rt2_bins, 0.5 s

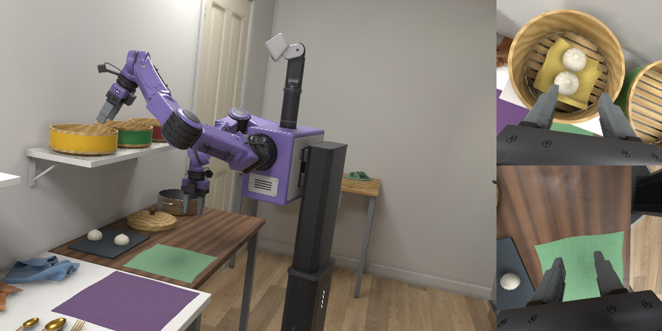R 330 136 957, 0 0 -100, -98 -19 0, 44. L 517 417 1288, 48 12 -87, 37 -93 8, 60. Base. Camera -567 1549 1457, 43 -88 -18, -88 -45 11

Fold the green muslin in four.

0 128 128 128 128 128 128 135 75 93 128 105 163 178 100 128 128 128
